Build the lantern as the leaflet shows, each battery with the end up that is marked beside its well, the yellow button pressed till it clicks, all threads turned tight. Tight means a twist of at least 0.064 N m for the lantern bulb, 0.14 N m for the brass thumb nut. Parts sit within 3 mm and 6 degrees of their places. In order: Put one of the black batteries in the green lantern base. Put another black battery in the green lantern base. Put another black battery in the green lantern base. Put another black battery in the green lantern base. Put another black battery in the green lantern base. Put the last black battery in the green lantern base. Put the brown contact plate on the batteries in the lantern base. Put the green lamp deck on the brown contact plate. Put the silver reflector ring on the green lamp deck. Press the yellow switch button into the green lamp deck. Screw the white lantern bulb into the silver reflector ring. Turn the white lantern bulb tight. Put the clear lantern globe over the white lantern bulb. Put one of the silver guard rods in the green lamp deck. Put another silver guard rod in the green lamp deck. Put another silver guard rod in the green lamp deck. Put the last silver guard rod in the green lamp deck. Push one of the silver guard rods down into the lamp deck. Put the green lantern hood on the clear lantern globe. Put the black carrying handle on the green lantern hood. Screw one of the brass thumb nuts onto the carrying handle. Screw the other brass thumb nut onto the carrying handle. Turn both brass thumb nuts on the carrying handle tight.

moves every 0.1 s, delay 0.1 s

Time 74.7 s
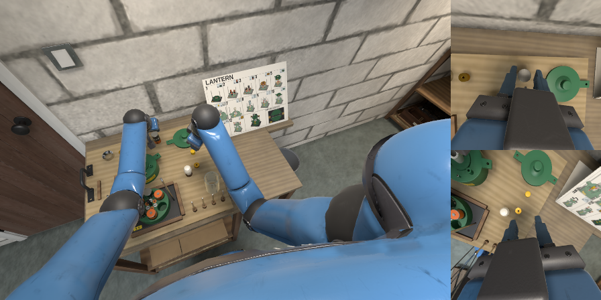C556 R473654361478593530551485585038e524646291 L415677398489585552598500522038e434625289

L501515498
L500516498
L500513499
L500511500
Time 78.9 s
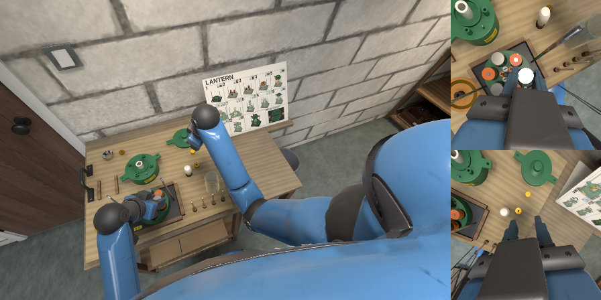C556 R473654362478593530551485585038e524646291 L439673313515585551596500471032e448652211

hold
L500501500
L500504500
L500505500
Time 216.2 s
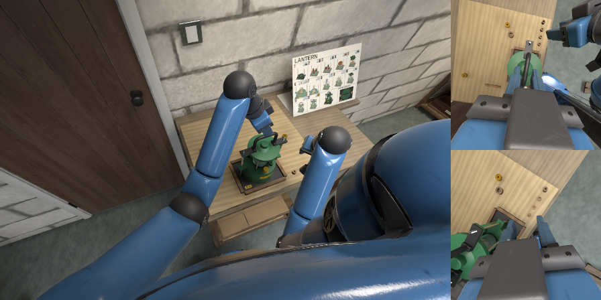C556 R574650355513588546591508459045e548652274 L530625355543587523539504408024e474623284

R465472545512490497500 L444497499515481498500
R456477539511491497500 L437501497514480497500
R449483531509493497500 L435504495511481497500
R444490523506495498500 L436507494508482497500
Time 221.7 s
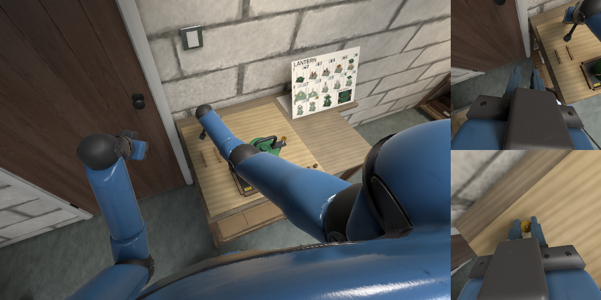C556 R484694423509585552599500483022e514623323 L431630342494579562598518488024e441647257

R500480499e501481500 L500480499e500480500
R500482500e500479501 L500483500e500481498
R500487500e499477503 L500488500e501482494
hold
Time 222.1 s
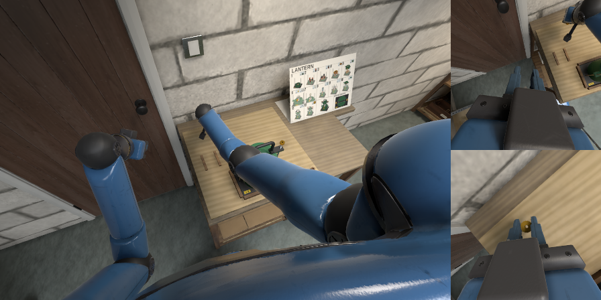C556 R484693423509585552599500483022e514623323 L431629342494579562598518488024e441646258

hold
hold
hold
hold
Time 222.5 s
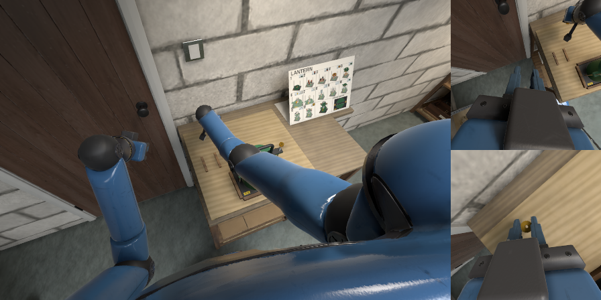C556 R484695423509585552599500483022e514622324 L431631342494579561598518488024e441647256

R505493489 L500499500
R510486478499501500500
R514481468
R515477463499501500500
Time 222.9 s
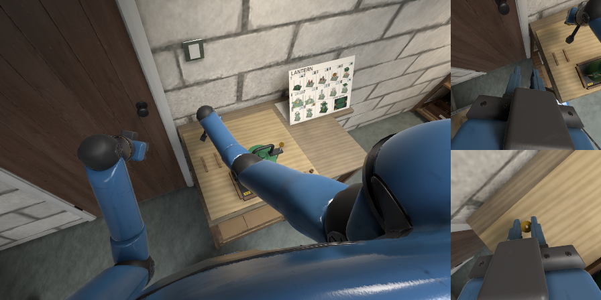C556 R486692418509585552598500482022e517629317 L431631342494579561598518488024e441647256

R518476457499502500500
R521473453499502499500
R523472450499502499500
R524471448499503499500
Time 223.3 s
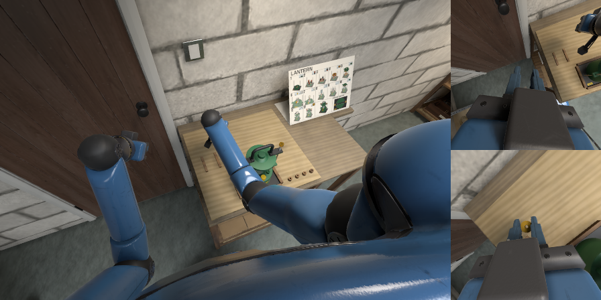C556 R494681400510586551598500481022e525642300 L431631342494579562598518488024e441647256

R524470448500503500500
R524470448500503500500
R525471448500504499500
R524471448500504499500
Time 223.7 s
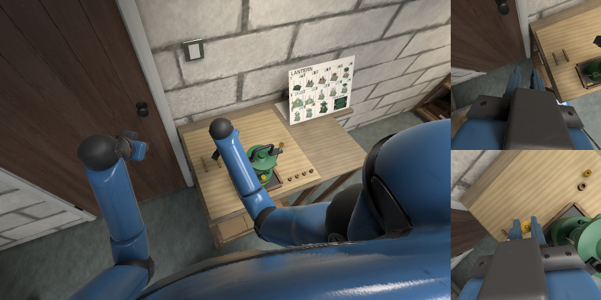C556 R505667375512585551597500476022e535651280 L431631342494579562598518488024e441647256

R522472450500503500500
R519476456500503500500
R515482465
R510489477500502500500
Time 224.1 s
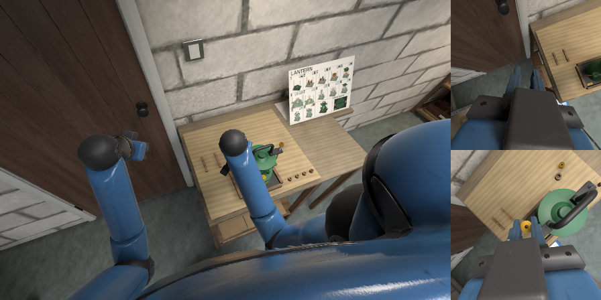C556 R513657356514585551596500472022e540652271 L431631342494579562598518488024e441647257

R505495487
R502499495
hold
hold
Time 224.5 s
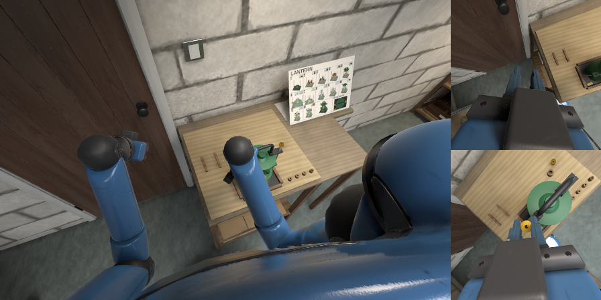C556 R516654350515585551596501471022e542653267 L431631342494579562598518488024e441647256

hold
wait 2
R499499499
hold
hold
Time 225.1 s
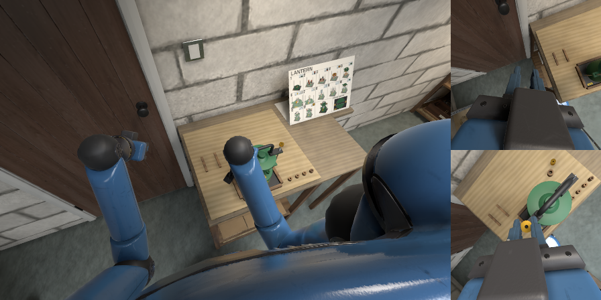C556 R516654349515585550596500471022e542653267 L431631342493579562598518488024e441647256

hold
R500507500
R501514500
R501514500
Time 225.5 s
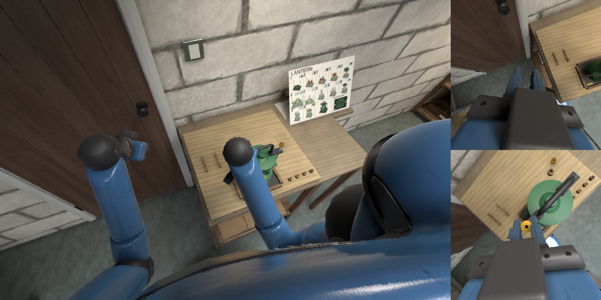C556 R516656349515585550596500471022e543653266 L431631342494579562598518488024e441647256

R500510499
R500506499
R500505500
R500507500
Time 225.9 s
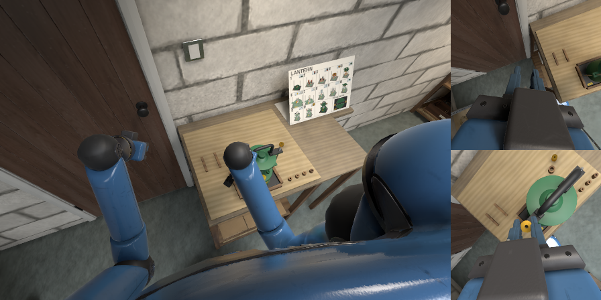C556 R516660349515585551596501471022e545653263 L431631342494579562598518488024e441647256

R500509500
R500506501
hold
hold
R500502501500500500511
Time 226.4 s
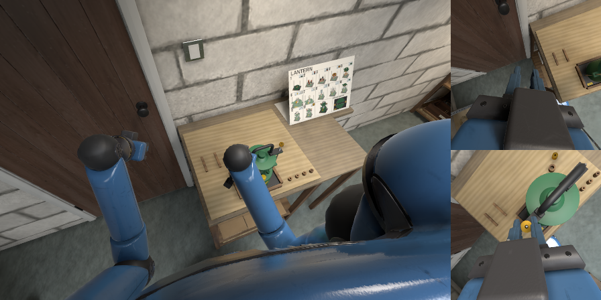C556 R516662350515585551596500471022e545653262 L431631342493578562598518488024e441647257

hold
hold
hold
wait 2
R500494499
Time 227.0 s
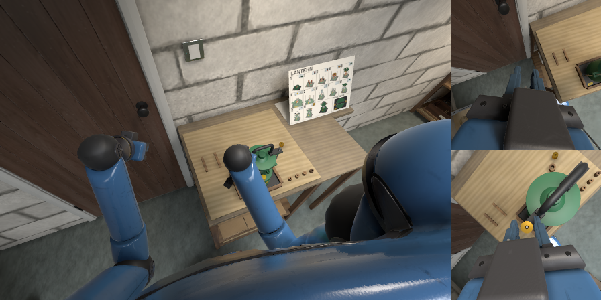C556 R516663349515585550596500471033e545653262 L431631342494579562598518488024e441647256

R500486499 L500499499
R500480500
R500477501
R499476507501499500500
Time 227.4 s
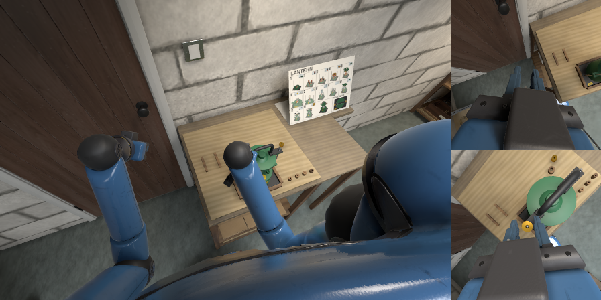C556 R516658350515585551596500471033e544653265 L431631342493579562598518488024e441647257

R497477516502499499500
R494483530503498499500
R492492546505497500500
R491501556507496500500
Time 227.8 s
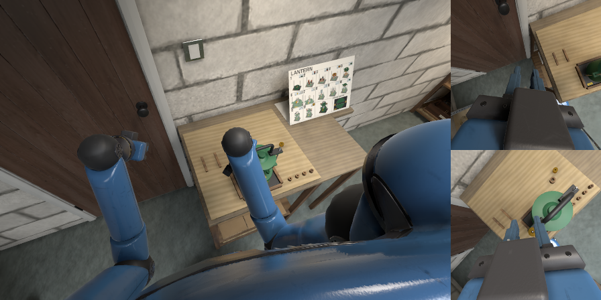C556 R515648357515583553596501473033e538652274 L431631342493578562598518488024e441647257

R492509561507496500500
R497512562507497500500
R505512561507498500500
R517510557506500500500
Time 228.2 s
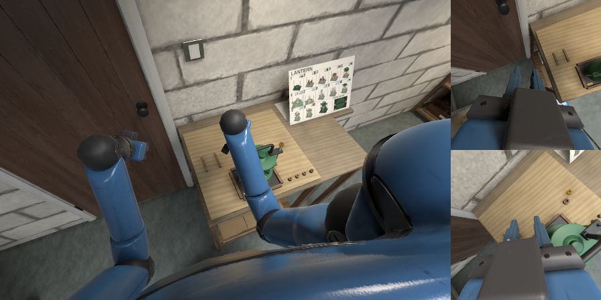C556 R512652386512577562598503478033e534648289 L431631342494579562598518488024e441647256

R531508551504502501500
R543508541501501501500
R552511530498497500500
R557514518496493499500
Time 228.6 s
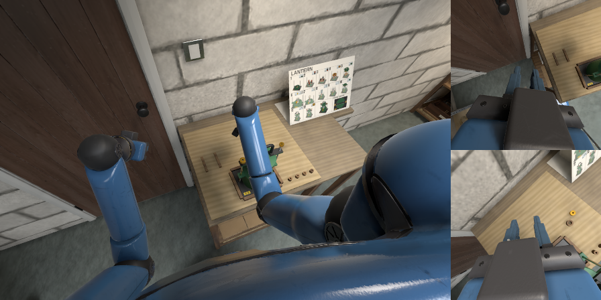C556 R527656407512575565597504478033e538645299 L431631342494579562598518488024e441647256

R559516506495488498500
R558520498494485498500
R556524492493483499500
R550530491494483499500
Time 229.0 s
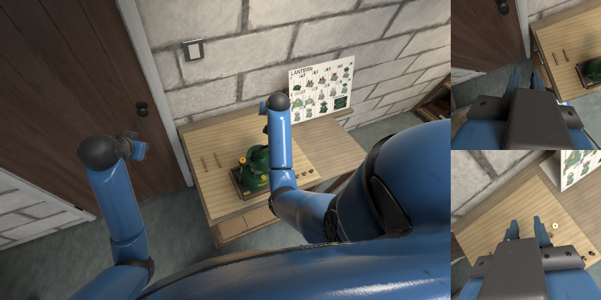C556 R550663409504580560600500493033e546645300 L431631342494579562598518488024e441647256

R543540492495485499500
R533550493497488499500
R524555495498491500500
R515555496499495500500
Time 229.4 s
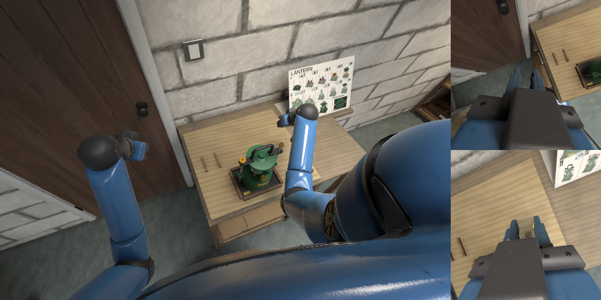C556 R568680406491584553599500516033e554645299 L431631342494579562598518488024e440647256

R508551498499497499500
R503542498
R501529499
R500516499
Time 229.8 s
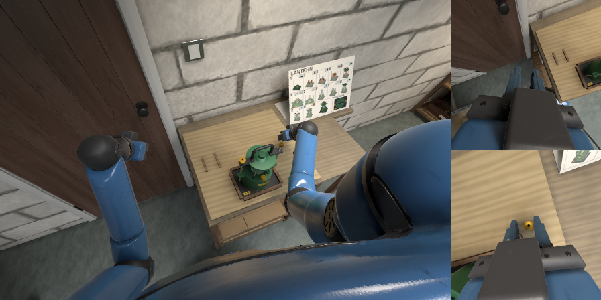C556 R573704405488585551598500522033e556645299 L431631342494579562598518488024e441647256

R500506500
hold
R500499500
hold
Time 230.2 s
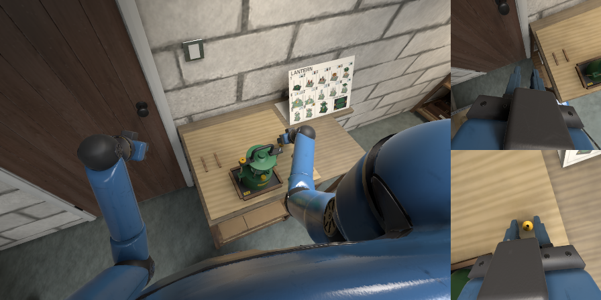C556 R573707405489585551598500522033e556645299 L431631342494579562598518488024e441647256

R500504500500500500511
R500512500
R500515501
R500513500
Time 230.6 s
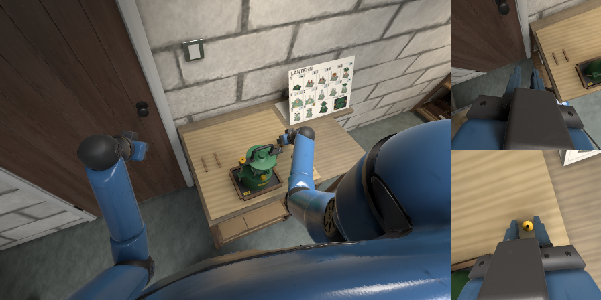C556 R573709405489585551598500522036e556644300 L431631342494579562598518488024e441647256

R500509500
R500504499
hold
hold
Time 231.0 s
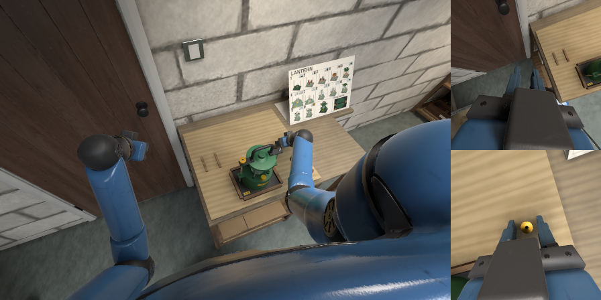C556 R573713405489585551598500522044e557644301 L431631342493579562598518488024e441647256

hold
R500500500500500500474
hold
hold
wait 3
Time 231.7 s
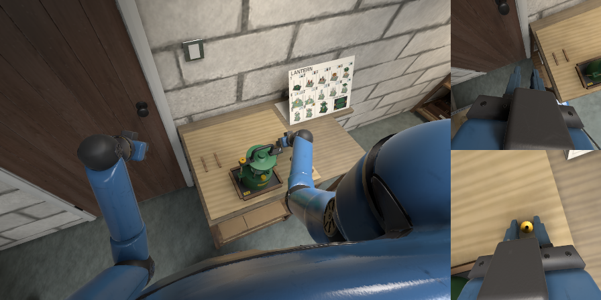C556 R573713405489585551598500522026e557644301 L431631342493579562598518488024e441647256

hold
hold
R499492498500500500495
R498480494
R495466487
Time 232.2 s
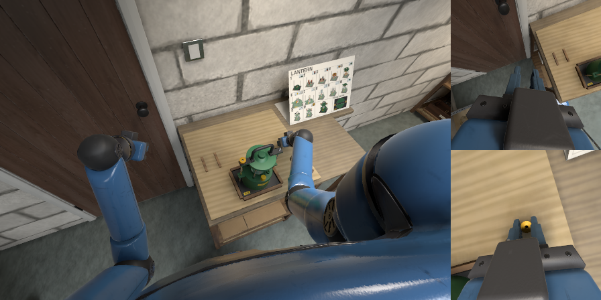C556 R573712405489585551598500522022e556644300 L431631342493579562598518488024e441647256

R491453478
R487445472
R486443471
R485444470
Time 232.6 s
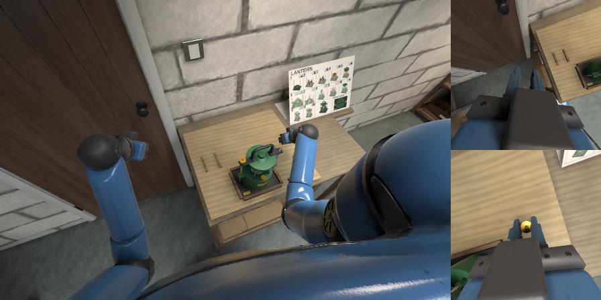C556 R570693396489585552598500522022e553649289 L431631342493579562598518488024e441647256

R483445470500499501500
R481448467
R480452461
R480459459
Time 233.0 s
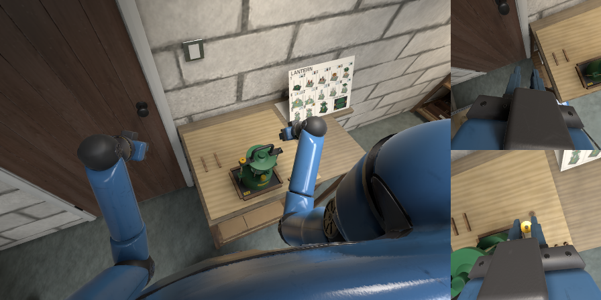C556 R563669382488585552598500522022e550651281 L431631342493579562598518488024e441647256

R482467462499499500500
R486478471
R490489481
R495497490
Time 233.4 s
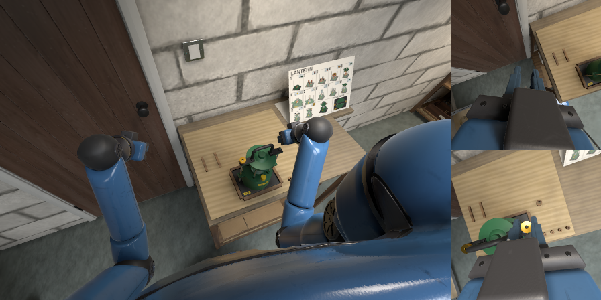C556 R555654367488585552597500522022e547652274 L431631342494578562598518488024e441647257

hold
hold
R500500500
hold
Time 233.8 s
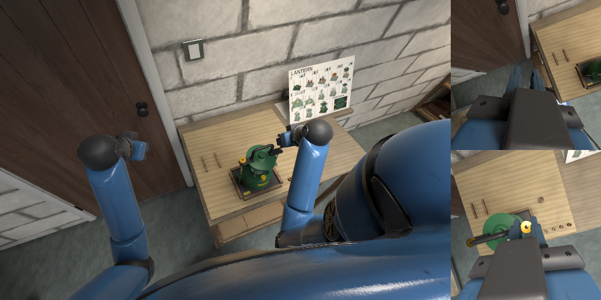C556 R554653364488585551597500523022e547652272 L431631342493579562598518488024e441647256

R499504499
R500511499
R500513499
R500511500
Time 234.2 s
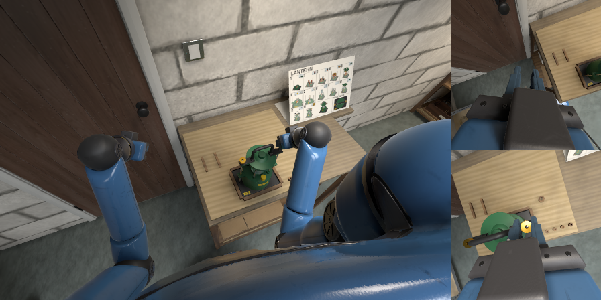C556 R554657364488585551597500523022e546653270 L431631342494579562598518488024e441647256

R500508500
R500506499
R500505499
R500507500
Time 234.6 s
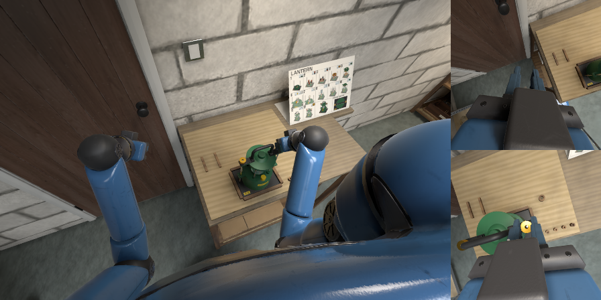C556 R554661364488585551597500523022e546653267 L431631342493579562598518488024e441647256

R500506500
hold
hold
R500501499500500500511 L500500500500500500505
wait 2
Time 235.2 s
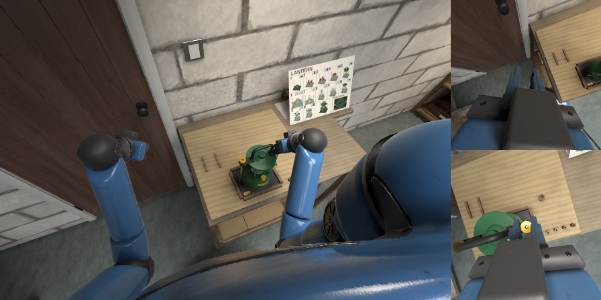C556 R554662364488585552597500523022e546653266 L431631342493579562598518488024e441647256

hold
R500500500
hold
R500498500
R500491500
